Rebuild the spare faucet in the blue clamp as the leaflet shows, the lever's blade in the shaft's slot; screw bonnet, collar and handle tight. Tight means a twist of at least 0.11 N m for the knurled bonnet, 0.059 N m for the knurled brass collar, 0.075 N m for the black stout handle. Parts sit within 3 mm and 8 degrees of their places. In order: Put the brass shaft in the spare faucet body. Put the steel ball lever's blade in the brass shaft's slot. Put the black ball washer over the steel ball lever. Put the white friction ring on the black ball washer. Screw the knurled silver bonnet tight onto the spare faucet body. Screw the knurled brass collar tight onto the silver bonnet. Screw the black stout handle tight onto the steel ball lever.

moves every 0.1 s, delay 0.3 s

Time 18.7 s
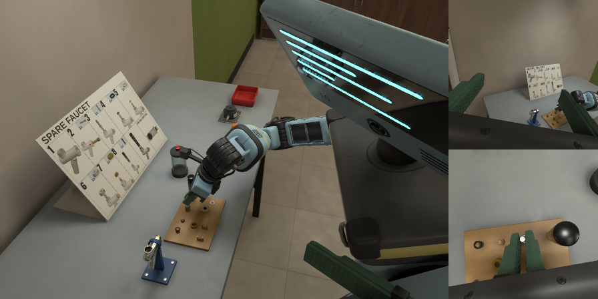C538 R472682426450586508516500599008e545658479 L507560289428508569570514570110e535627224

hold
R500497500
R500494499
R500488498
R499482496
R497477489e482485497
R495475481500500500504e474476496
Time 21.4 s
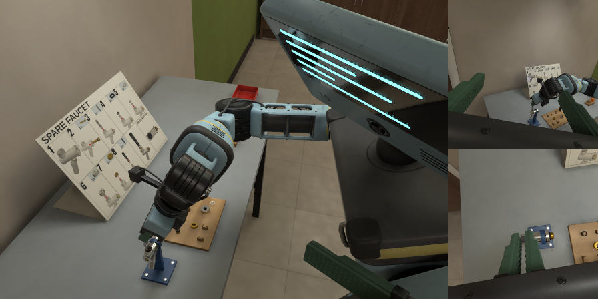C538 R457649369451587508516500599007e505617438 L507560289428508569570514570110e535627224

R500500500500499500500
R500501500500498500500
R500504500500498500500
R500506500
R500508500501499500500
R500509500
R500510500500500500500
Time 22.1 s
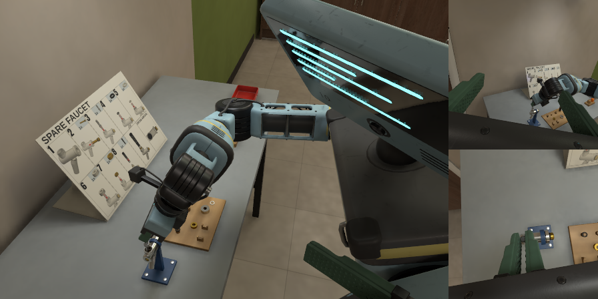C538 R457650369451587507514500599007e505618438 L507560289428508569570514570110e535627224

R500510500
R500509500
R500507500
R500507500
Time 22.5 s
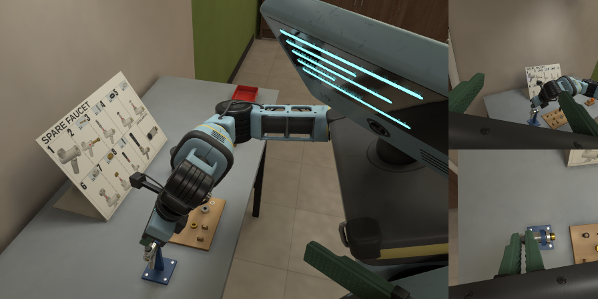C538 R456653369450587507513499599007e505620439 L507560289428508569570514570110e535627224

R500508500
R500509500
R500510500
hold
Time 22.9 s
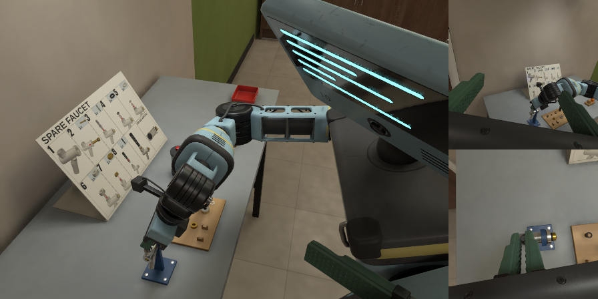C538 R457656369450586507513500599007e505621439 L508560289428508569570514570110e535627224

hold
hold
R500504499
R500501499500500498515
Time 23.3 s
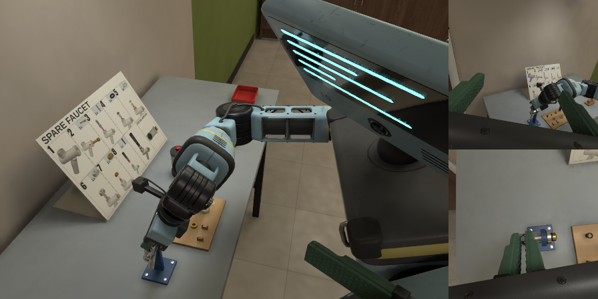C538 R457656369449586507513500599008e505621439 L508560289428508569570514570110e535627225

R500500499500500499513
hold
hold
hold
hold
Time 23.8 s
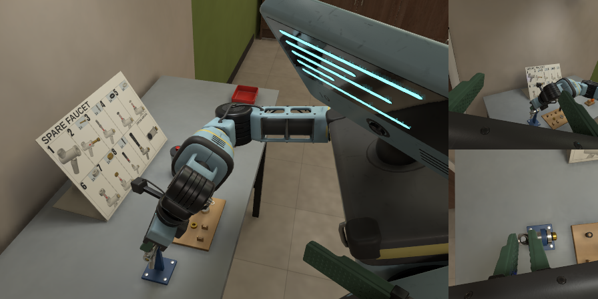C538 R456656369450586507513500599021e505621439 L507560289428508569570514570110e535627224

R500497500500500499505
R500493501
R501488505500499500500
R503486511500497500500
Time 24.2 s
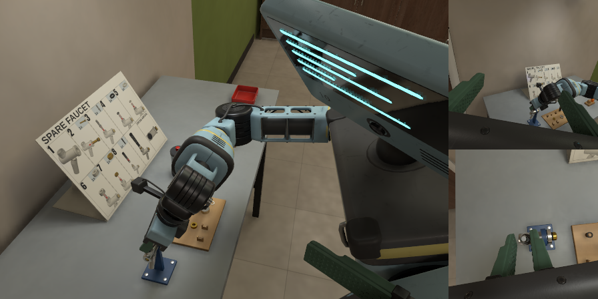C538 R457656369450586507513500599022e505621439 L507560289428508569570514570110e535627224

R505492520500495500500
R507502528500493500500
R508515533500491500500
R508526534500490500500
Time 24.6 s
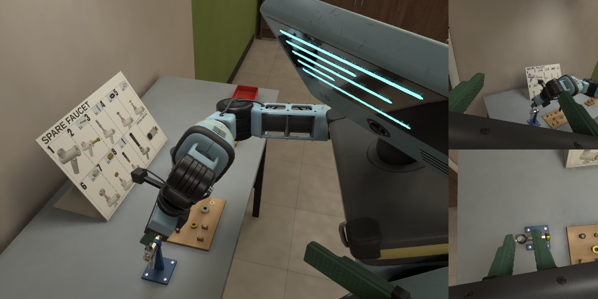C538 R457651372450587506510499599025e505619441 L508560289428508569570514570110e535627224

R508535533500489499500
R508539532500489500500
R508539531499489500500
R508537529499489500500
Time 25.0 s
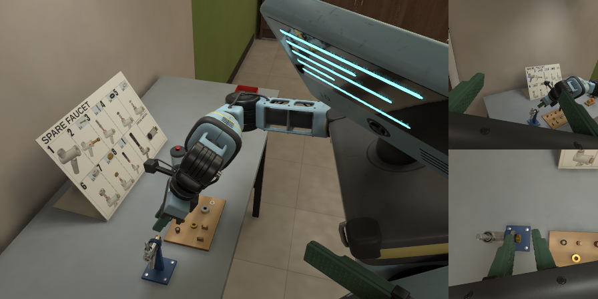C538 R461659386450587499497500600025e511623457 L508560289428508569570514570110e535627225

R507531526500490501500
R506525522500491501500
R504517515500494501500e515501516
R502510508500496500500e508499509
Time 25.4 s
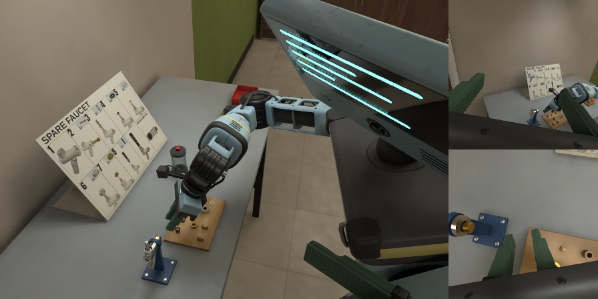C538 R464675399451587490480500598025e523631473 L508560289428508569570514570110e535627224

R500503504
hold
hold
hold
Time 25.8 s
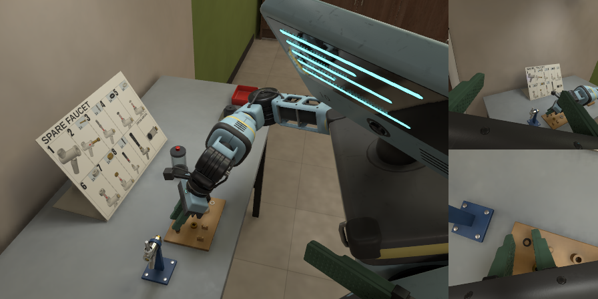C538 R465681405451586485472500596025e530633480 L508560289428508569570514570110e535627224

R500503500
R500507500
R501512500
R501514500
R500512500
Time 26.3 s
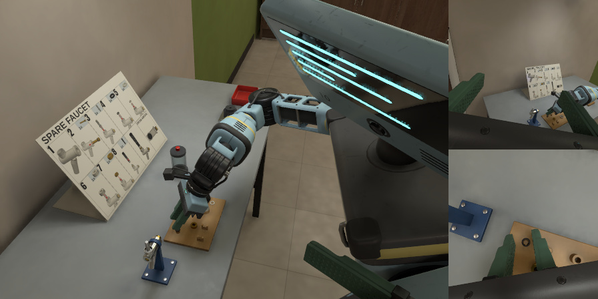C538 R465682405451586486472500596025e530633481 L508560289428508569570514570110e535627224

R500507500
R500503500
hold
R500500500500500501497
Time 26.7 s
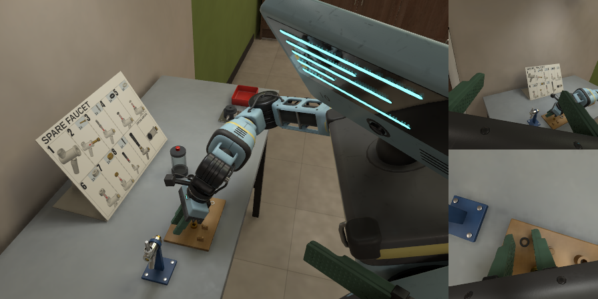C538 R466687405451586486472500596025e531636480 L507560289428508569570514570110e535627224

hold
R500500500500500500497
R500500500500500500497
hold
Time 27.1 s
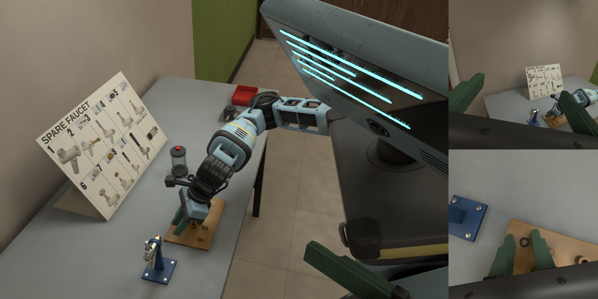C538 R466688405451586486472500596022e531637480 L507560289428508569570514570110e535627224

R500500500500500500497
hold
R500500500500500500497
hold
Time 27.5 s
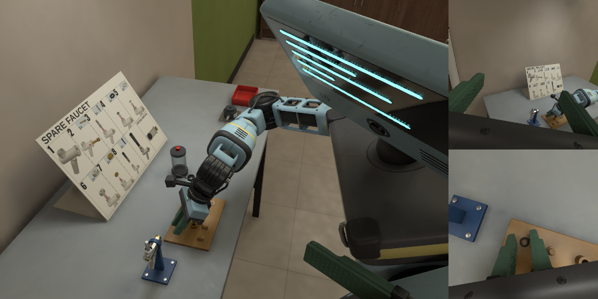C538 R466688405451586486472500596016e531637480 L507560289428508569570514570110e535627224

R500500500500500500497
hold
hold
hold
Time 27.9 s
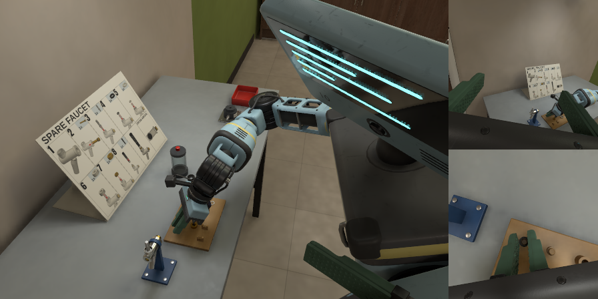C538 R466688405451586486472500596013e531637480 L507560289428508569570514570110e535627224

R500500500500500500497
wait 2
R500497500
R500493500
R498484496
R497475491
R495465483e483483489
R494459477
R493455473
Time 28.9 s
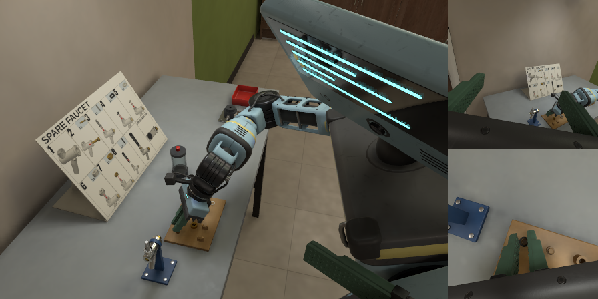C538 R465684404451586486472500596013e530635480 L507560289428508569570514570110e535627224

R492454471
R491456470
R491461469
R491471465
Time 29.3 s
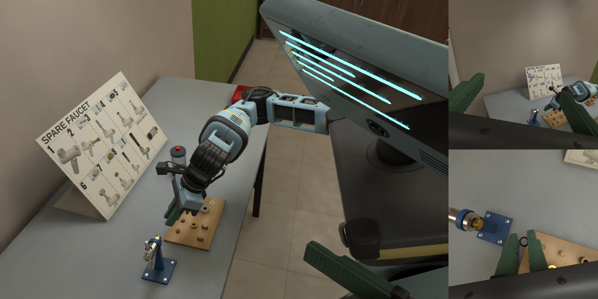C538 R463668395451586486472500596013e522628474 L507560289428508569570514570110e536627224

R490483463e482485465
R490495466
R492502473500500500500
R496507483
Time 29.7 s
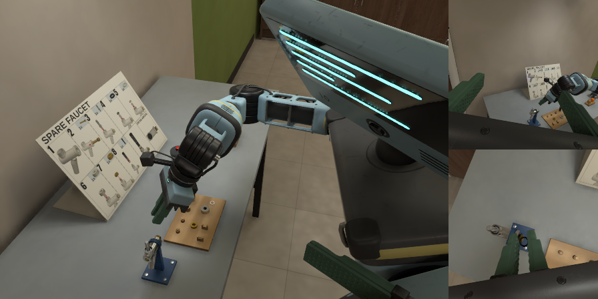C538 R459651382451586486472500596013e512620461 L508560289428508569570514570110e536627224

R497505491
hold
R500501499
hold
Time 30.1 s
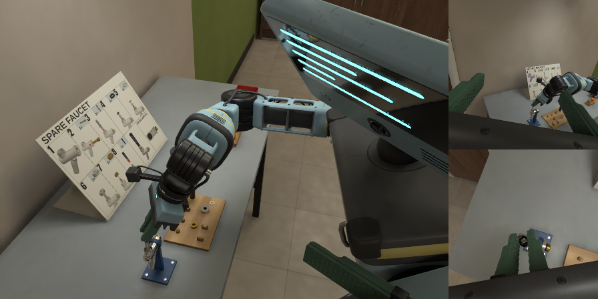C538 R456651370451586486472500596013e508618450 L507560289428508569570514570110e535627225

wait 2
R500501499
R500504499
R500506499
R500508500
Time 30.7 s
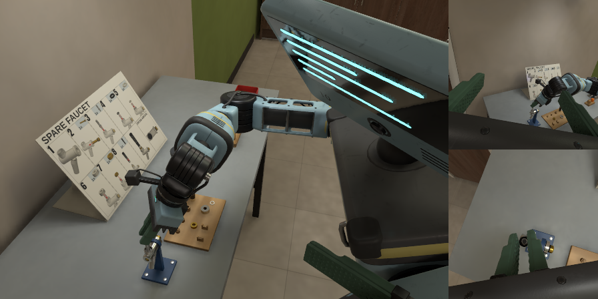C538 R456652369451586486472500596013e508618449 L507560289428508569570514570110e535627225

R500509500
R500510501
R500510500
R500510500
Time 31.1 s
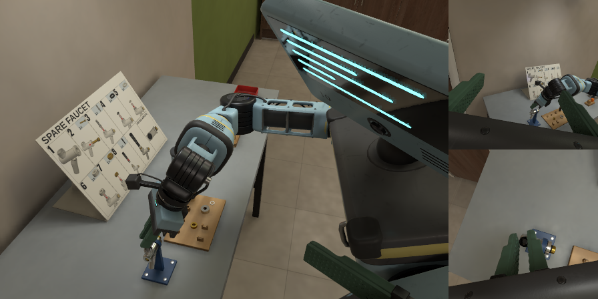C538 R456654369451586486472500596013e508620449 L507560289428508569570514570110e535627225

R500508500
R500506500
R500503500
R500502500
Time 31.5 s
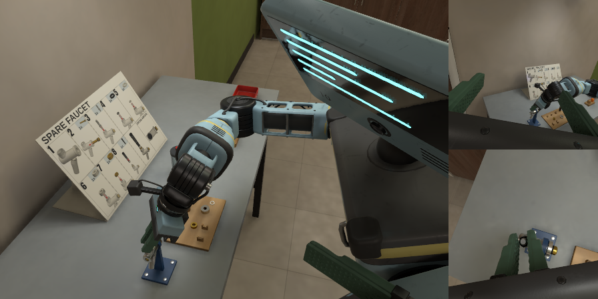C538 R456659369451586486472500596013e508622449 L507560289428508569570514570110e535627225

hold
hold
R500500500500500500512
hold
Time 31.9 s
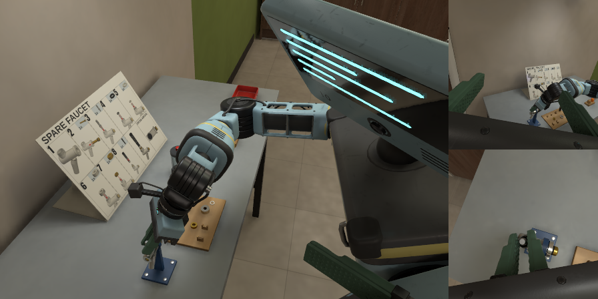C538 R456660369451586486472500596013e508623449 L507560289428508569570514570110e535627225

hold
hold
hold
hold
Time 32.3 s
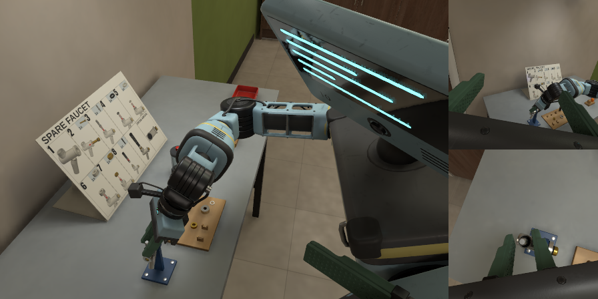C538 R456660369451586486472500596025e508623449 L507560289428508569570514570110e535627225

R500496500
R500492500
R500485501
R501481503
R505481510500498499500
R510486518501496499500
R515496529501495498500
